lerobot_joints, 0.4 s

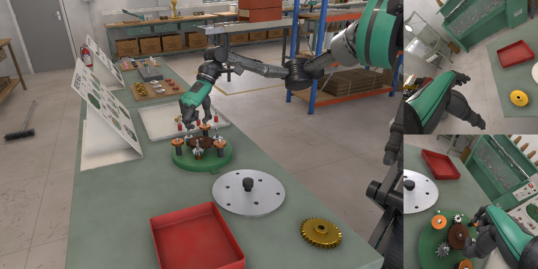R joints -7 52 38 102 68 -76 -20, 429 -529 99, 1 0 -100, 99 13 1, 22, tips 16 21 106, 17 73 107, 6 43 74, -10 40 66, -22 39 59. L joints 105 29 -78 115 65 -97 82, 460 1 264, 0 0 -100, -100 0 0, 96, tips 15 12 123, 21 -106 124, 4 -106 125, -13 -107 122, -28 -104 102. Torso joints 235. Camera 891 87 468, -54 -71 -46, -77 63 -6
{"right_j1.pos": -7.2, "right_j2.pos": 51.8, "right_j3.pos": 37.7, "right_j4.pos": 101.5, "right_j5.pos": 67.5, "right_j6.pos": -76.3, "right_j7.pos": -19.9, "right_grip.pos": 23, "right_thumb_x.pos": 16.2, "right_thumb_y.pos": 21.1, "right_thumb_z.pos": 106.4, "right_index_x.pos": 16.5, "right_index_y.pos": 73.1, "right_index_z.pos": 107.2, "right_middle_x.pos": 6.0, "right_middle_y.pos": 43.2, "right_middle_z.pos": 74.0, "right_ring_x.pos": -9.7, "right_ring_y.pos": 40.1, "right_ring_z.pos": 65.6, "right_little_x.pos": -21.5, "right_little_y.pos": 39.1, "right_little_z.pos": 58.8, "left_j1.pos": 104.8, "left_j2.pos": 28.7, "left_j3.pos": -78.5, "left_j4.pos": 114.9, "left_j5.pos": 64.8, "left_j6.pos": -97.4, "left_j7.pos": 81.9, "left_grip.pos": 100, "left_thumb_x.pos": 15.1, "left_thumb_y.pos": 12.0, "left_thumb_z.pos": 123.1, "left_index_x.pos": 21.1, "left_index_y.pos": -105.7, "left_index_z.pos": 124.2, "left_middle_x.pos": 4.0, "left_middle_y.pos": -106.3, "left_middle_z.pos": 125.3, "left_ring_x.pos": -12.5, "left_ring_y.pos": -106.9, "left_ring_z.pos": 121.6, "left_little_x.pos": -28.1, "left_little_y.pos": -104.4, "left_little_z.pos": 102.2, "t1.pos": 235.1}

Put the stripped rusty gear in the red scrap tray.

{"right_j1.pos": -8.2, "right_j2.pos": 50.6, "right_j3.pos": 38.1, "right_j4.pos": 101.2, "right_j5.pos": 67.9, "right_j6.pos": -76.2, "right_j7.pos": -22.1, "right_grip.pos": 26, "right_thumb_x.pos": 16.2, "right_thumb_y.pos": 19.6, "right_thumb_z.pos": 105.6, "right_index_x.pos": 16.5, "right_index_y.pos": 74.1, "right_index_z.pos": 107.2, "right_middle_x.pos": 6.0, "right_middle_y.pos": 44.2, "right_middle_z.pos": 74.4, "right_ring_x.pos": -9.7, "right_ring_y.pos": 40.1, "right_ring_z.pos": 66.6, "right_little_x.pos": -21.5, "right_little_y.pos": 39.1, "right_little_z.pos": 59.8, "left_j1.pos": 104.8, "left_j2.pos": 28.7, "left_j3.pos": -78.5, "left_j4.pos": 115.1, "left_j5.pos": 64.8, "left_j6.pos": -97.5, "left_j7.pos": 82.0, "left_grip.pos": 100, "left_thumb_x.pos": 15.1, "left_thumb_y.pos": 12.0, "left_thumb_z.pos": 123.1, "left_index_x.pos": 21.1, "left_index_y.pos": -105.7, "left_index_z.pos": 124.2, "left_middle_x.pos": 4.0, "left_middle_y.pos": -106.3, "left_middle_z.pos": 125.3, "left_ring_x.pos": -12.5, "left_ring_y.pos": -106.9, "left_ring_z.pos": 121.6, "left_little_x.pos": -28.1, "left_little_y.pos": -104.4, "left_little_z.pos": 102.2, "t1.pos": 235.1}
